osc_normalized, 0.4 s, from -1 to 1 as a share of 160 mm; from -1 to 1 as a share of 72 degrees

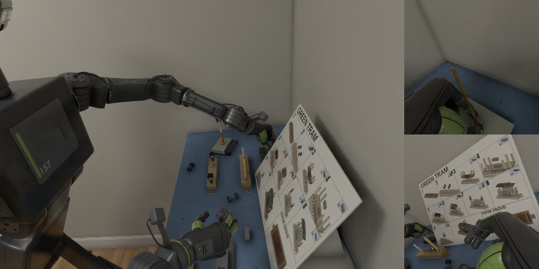R 462 -8 130, -5 94 -35, 100 5 0, 30, tips 15 24 124, 24 69 125, 6 69 126, -10 40 66, -21 39 59. L 629 420 37, 36 -15 -92, -48 -88 -4, 3, tips 16 -32 124, 16 -55 125, 6 -45 63, -10 -43 56, -22 -42 51. Base. Camera 571 -480 635, -20 85 -49, 98 14 -14

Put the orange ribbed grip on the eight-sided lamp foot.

[-0.001, -0.004, 0.000, 0.000, 0.000, 0.000, 0.37, 0.000, 0.000, 0.000, 0.000, 0.000, 0.000, 0.000, 0.000, 0.000, 0.000, 0.000, 0.000, 0.000, 0.000, 0.000, 0.039, 0.115, -0.003, 0.001, 0.003, 0.062, 1.00, 0.000, 0.000, 0.000, -0.002, -0.008, 0.008, 0.000, 0.000, 0.000, 0.000, 0.000, 0.000, 0.000, 0.000, 0.000, 0.000, 0.000, 0.000]
